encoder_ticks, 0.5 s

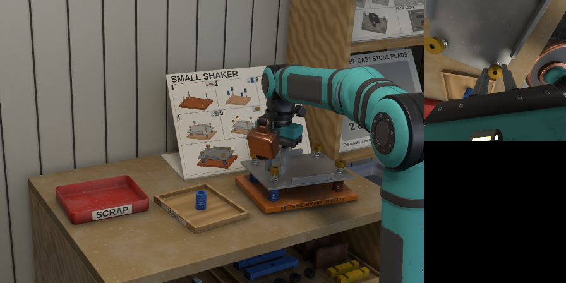R joints 28 4 99 1 77 -132, 624 -289 110, 0 0 -100, -97 -24 0, 28. Camera -315 905 762, 65 -67 -36, -71 -71 3
2368,2088,3172,2055,2928,546,28

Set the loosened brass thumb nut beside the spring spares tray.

2368,2087,3169,2055,2932,136,1
